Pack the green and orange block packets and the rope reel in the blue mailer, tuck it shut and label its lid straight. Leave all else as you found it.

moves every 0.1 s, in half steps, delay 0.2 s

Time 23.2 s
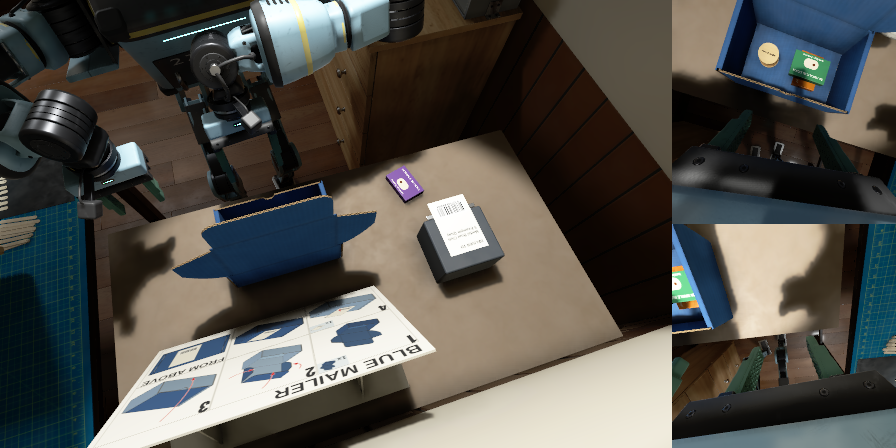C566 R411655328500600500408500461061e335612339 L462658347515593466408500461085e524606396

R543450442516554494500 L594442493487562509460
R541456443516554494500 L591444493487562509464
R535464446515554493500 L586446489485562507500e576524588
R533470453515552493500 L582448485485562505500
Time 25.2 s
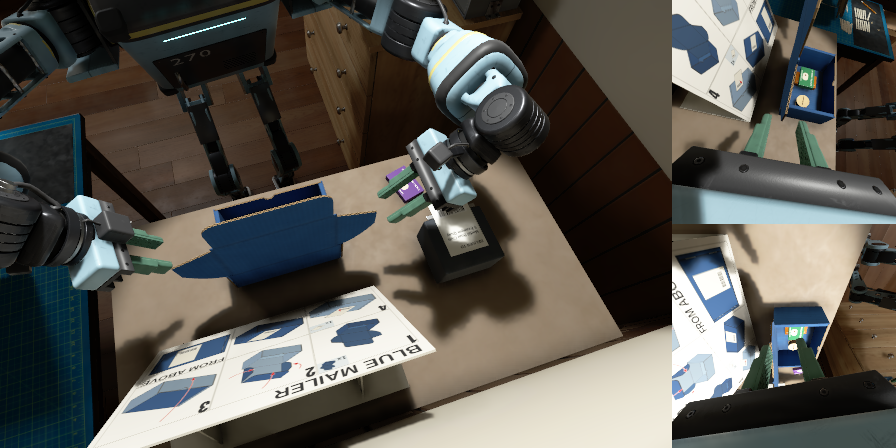C566 R436636295538591515458503591035e358607335 L522638318435573480471500596035e532619399

R508496493502512499500 L501500502500498500500
L500502500
hold
hold
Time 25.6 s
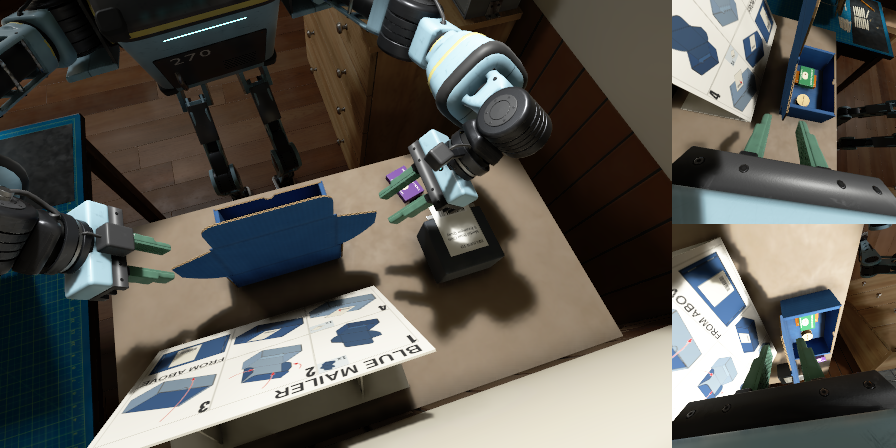C566 R438635293542590513471500596035e359606335 L522638318435573480470500595035e532619399

hold
R507514502 L489512496
R515532505500500500495 L478526493500500500495
R519544507 L471534491
R520542504500500500495 L468534491500500500495
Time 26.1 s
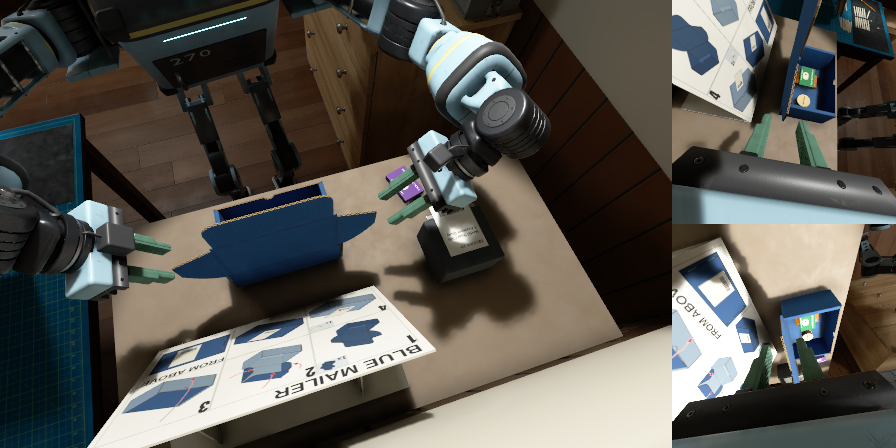C566 R439637293542590513470500595032e359607335 L520640318435573480470500595035e533621399

R515532503 L475526492
R510520505500500500495 L486516496500500500495
R505510503 L493506498
R500502500500500500495 L497502500500500500495
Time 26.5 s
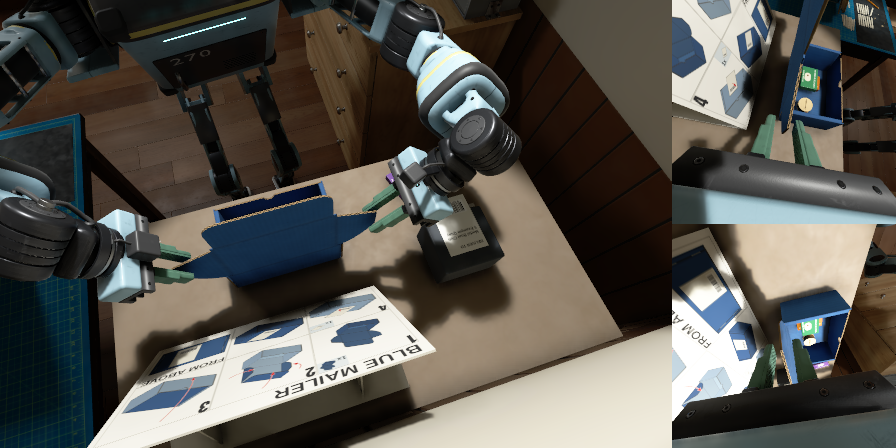C566 R442645294542590513470500595020e359611334 L514646316435573480470500595020e534626400

hold
R500500500500500500496 L500502500500500500495
hold
R500500500500500500497 L503500500500500500497
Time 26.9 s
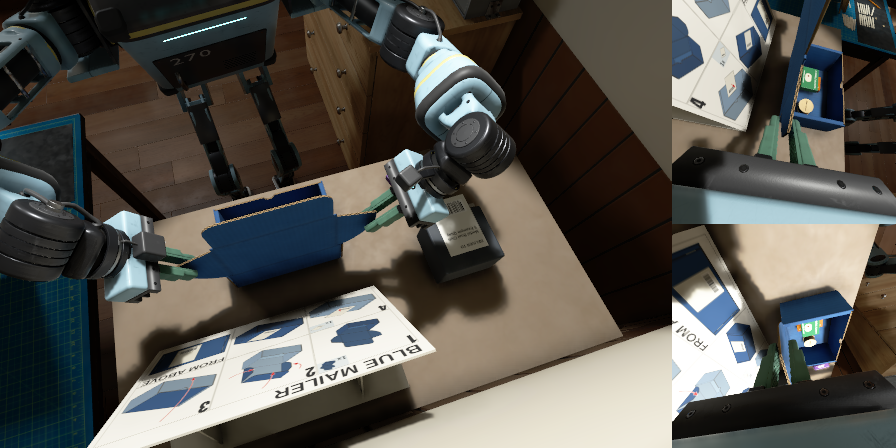C566 R443646294542590513470500595011e359611334 L514647316435573480470500595010e534626400

hold
R500500500500500500497 L500500500500500500497
R500500500500502500500 L498500501500498500500
R500500506500514500500 L497500505500484500500
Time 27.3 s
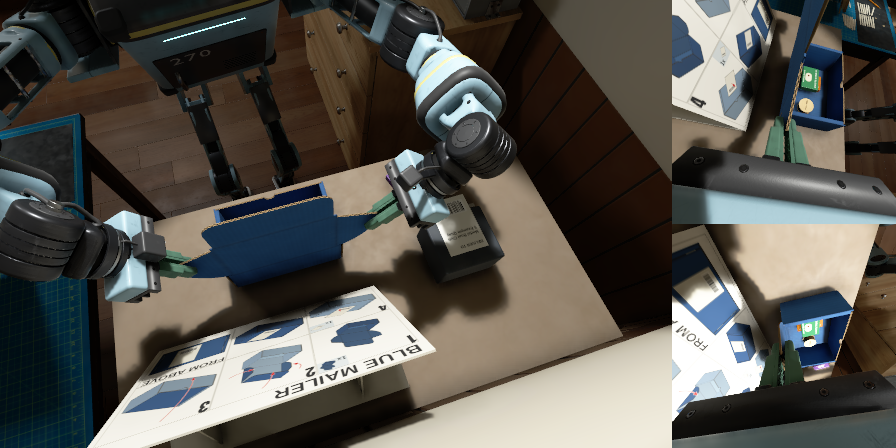C566 R443646294542590513470500595003e359611334 L514647316435573480470500595003e534626400

R498500513500528500500 L495500512500472500500e556518552
R499500517499538498500 L492500518500464500500e561512561
R499500517499542498505 L490500519500458500505
R500500518499544498500 L486502520498454501500
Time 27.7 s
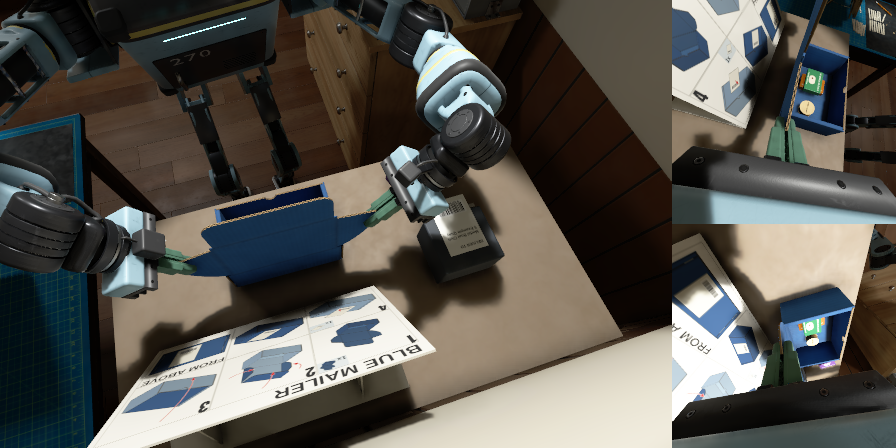C566 R442646296543590507484500599002e354609335 L513647317439573470457501590002e544629409

R501500520499546498500 L484502519497454500500
R503500521497548497500e478472514 L482502518497454500500
R504500520497548497500e486468515 L480502517497454500500
R506502519497546497500 L480504517496454501500
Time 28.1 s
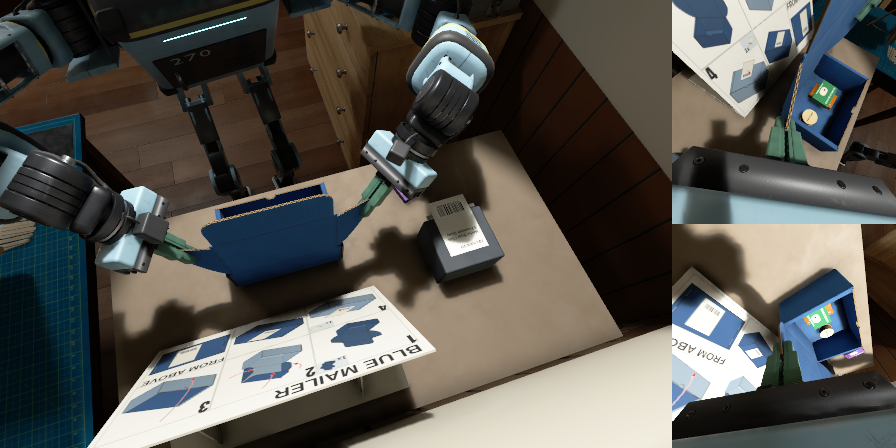C566 R442646300544589490518502598002e347605337 L511647321453572449428503570002e554630422

R507502520496546495500 L479504515496456501500
R507504520496546495500 L478506514496456501500
R509504519496546495500 L476506512494456502500
R511504519495546494500 L477508510493456501500
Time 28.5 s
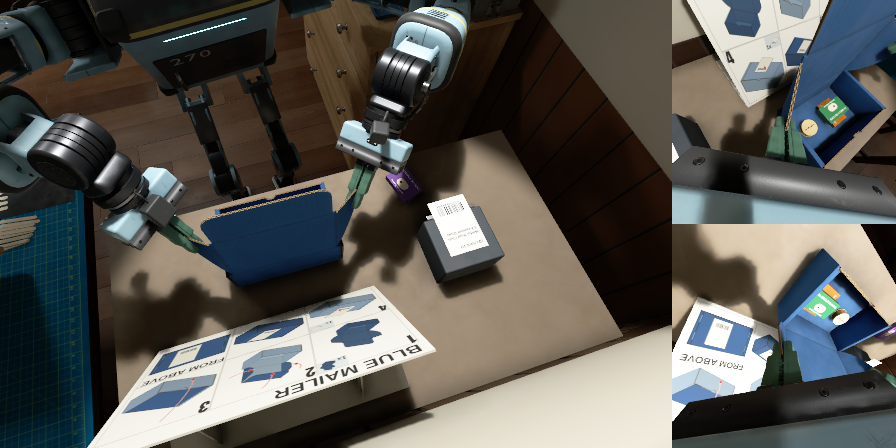C566 R443646305540587472552504586002e347599340 L506648325474569433409505541002e556628427

R513506518493546492500e527492498 L475508508491456502500
R513506515493544492500e533496495 L477510507490456503500
R513506515495544491500 L477510504490456503500
R513506515494546490500 L476510502488456505500e467500449
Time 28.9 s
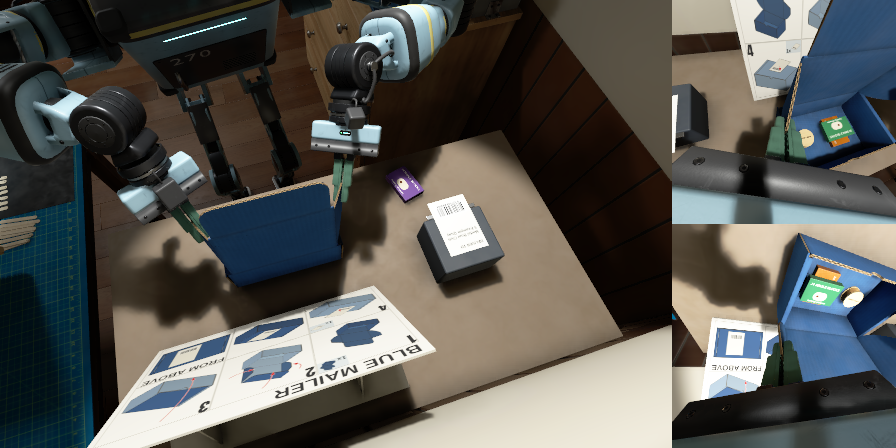C566 R446647309531583454578505563002e352596340 L502649327498564423400505507002e554628423

R515508514492544488500 L477510501488456505500
R513510515491540487500 L477512501485460505500
R510514515484532485500 L481518503479468503500
R504520517476522484500 L487522509472478498500
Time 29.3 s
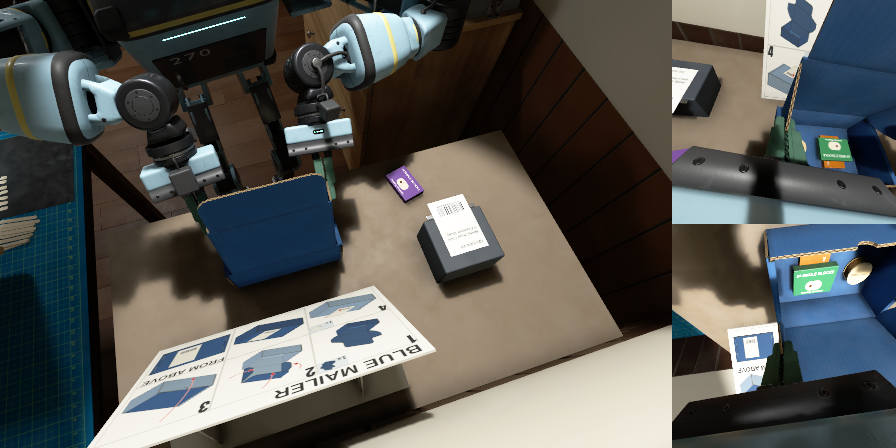C566 R448648312520578440594501533002e362592340 L496650328523556420404501473002e547629412

R499526520466512485500 L492530512465490493500e493538492
R496532520459504486500 L495534512458496488500e501542502
R496534517457500487500 L498536513457498487500
R498528513467500489500 L499530508467500489500
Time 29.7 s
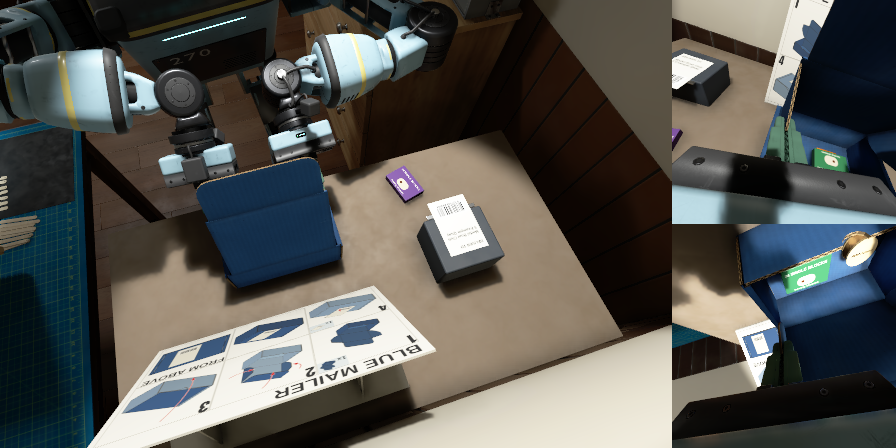C566 R449653316519559422598495520003e369594340 L494655330535533412408495462003e545637410

R498516507483500493500 L498518504483500493500
Re507498502
hold
hold
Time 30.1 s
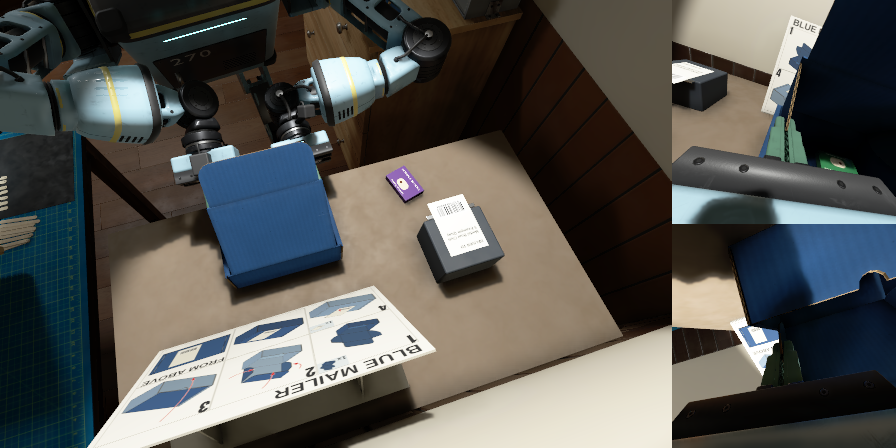C566 R448657318522541412597493522002e374596339 L493659332536513408407493463002e544643410

R500500500502500499520
hold
hold
hold
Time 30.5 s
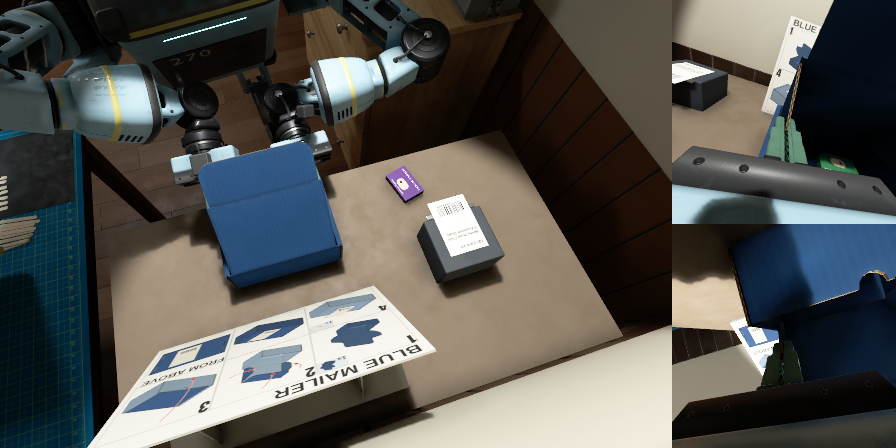C566 R448657318522541412597493522009e374596339 L493659332536513408407494463002e544643410

R498496510
R494488526
R489482539
R487480543
